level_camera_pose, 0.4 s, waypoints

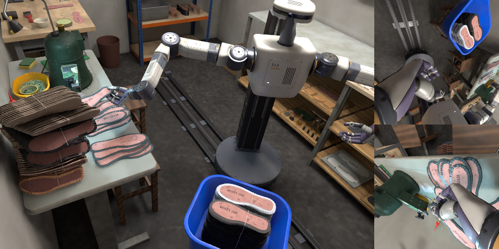R -327 800 1162, -93 -15 33, -9 98 17, 0, tips 15 38 124, 21 54 125, 4 50 125, -12 47 122, -28 49 109. L 730 783 922, -89 5 46, 4 -98 19, 40, tips 15 -19 124, 21 -74 126, 4 -74 126, -12 -75 122, -28 -77 109. Base. Camera 1706, 4 65 76, 100 -6 0
R418700540407485533491598517000t500500500i500500500m500500500r500500500l500500500 L682696480411505546504402519040t500500500i500500500m500500500r500500500l500500500 B500500500

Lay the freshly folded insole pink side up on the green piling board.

R421700542407485533490598517000t499512496i500495498m501495498r500497499 Lt500499500i500499500
